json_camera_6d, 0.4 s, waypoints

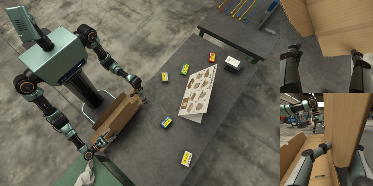R -202 290 1169, 69 -65 31, 72 59 -36, 0, tips 0 8 139, 12 21 145, -12 21 146. L 9 44 1349, 17 55 82, -56 -63 54, 126, tips 0 75 145, 12 -74 147, -12 -74 146. Base. Camera 2093, -6 -40 -91
{"right": {"position": [-0.202, 0.290, 1.169], "rotation": [-0.052, -0.472, -0.880, 0.718, 0.595, -0.361], "gripper": 0.000, "thumb": [0.000, 0.008, 0.139], "index": [0.012, 0.021, 0.145], "middle": [-0.012, 0.021, 0.146]}, "left": {"position": [0.009, 0.044, 1.349], "rotation": [-0.810, 0.551, -0.199, -0.560, -0.628, 0.541], "gripper": 0.126, "thumb": [0.000, 0.075, 0.145], "index": [0.012, -0.074, 0.147], "middle": [-0.012, -0.074, 0.146]}, "base": [0.000, 0.000, 0.000]}

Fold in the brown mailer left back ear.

{"right": {"position": [-0.204, 0.291, 1.179], "rotation": [-0.028, -0.463, -0.886, 0.723, 0.602, -0.338], "gripper": 0.000, "thumb": [0.000, 0.023, 0.128], "index": [0.012, 0.004, 0.139], "middle": [-0.012, -0.001, 0.137]}, "left": {"position": [-0.014, 0.061, 1.357], "rotation": [-0.965, 0.257, -0.051, -0.237, -0.776, 0.585], "gripper": 0.126, "thumb": [0.000, 0.074, 0.146], "index": [0.012, -0.075, 0.146], "middle": [-0.012, -0.073, 0.147]}, "base": [0.000, 0.000, 0.000]}
